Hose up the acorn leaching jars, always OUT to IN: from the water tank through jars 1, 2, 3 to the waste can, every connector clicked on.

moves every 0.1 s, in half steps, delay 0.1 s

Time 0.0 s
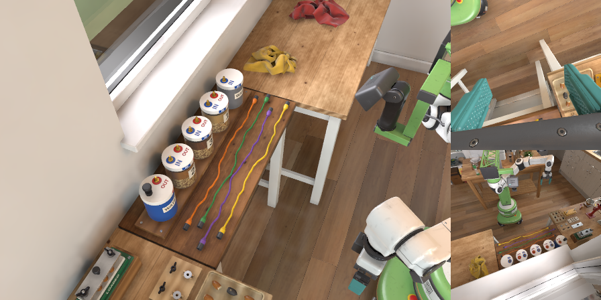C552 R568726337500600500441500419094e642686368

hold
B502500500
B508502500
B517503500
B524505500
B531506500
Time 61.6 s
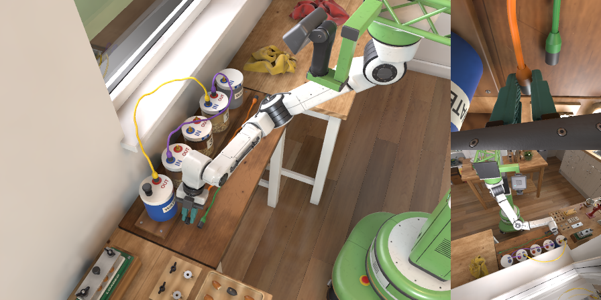C552 R455798414482595474596511474018e529745485

R517466523528456495500
R513468524528456498500e472456502
R512468526527456499500
R509468529527456502500
R509470529527456505500
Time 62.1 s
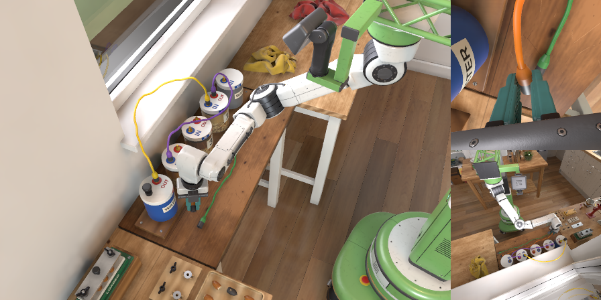C552 R459788420492600494598509516018e522733486

R508470531528456508500
R504468532525456511500
R501466535525458514500
R500466537528460516500
R500466540528460519500e494470537
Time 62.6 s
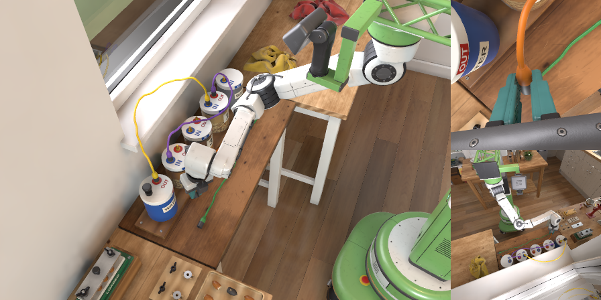C552 R460780428482597514583508555018e519727491

R496462544529462522500
R494458547528466526500
R490456552528472532500
R487454558530478536500
R484454562530484539500
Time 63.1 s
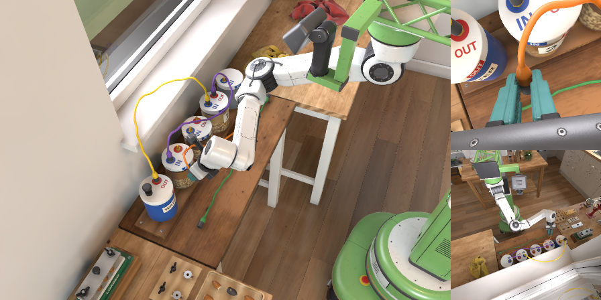C552 R459770440455585528559505581018e519719503

R479454564529488540500
R474458564527488542500
R468462565526488541500
R461470567523488538500e510468543
R454480566518490531500e510470538
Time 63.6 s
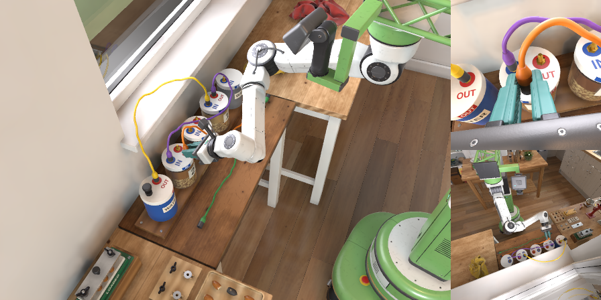C552 R453759457425553539547502588018e521712515

R458498549511492518500
R467512530
R481512513
hold
R500500500499500502500
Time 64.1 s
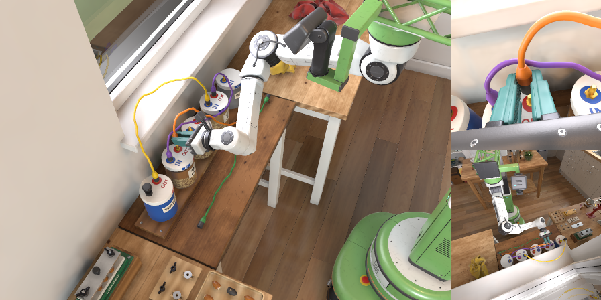C552 R444758468416538538542500591018e523708520

hold
hold
hold
hold
hold
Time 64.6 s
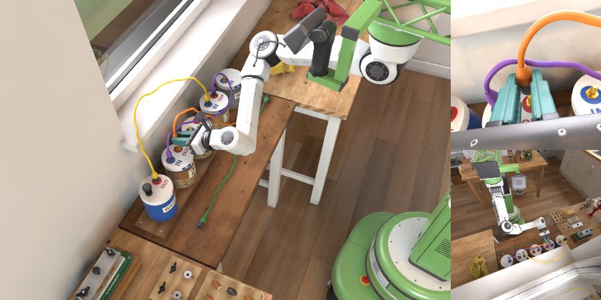C552 R444758469416538538542501591018e523709520

hold
R501508498503500500500
R501516498504500501500
R501520498
R501520498
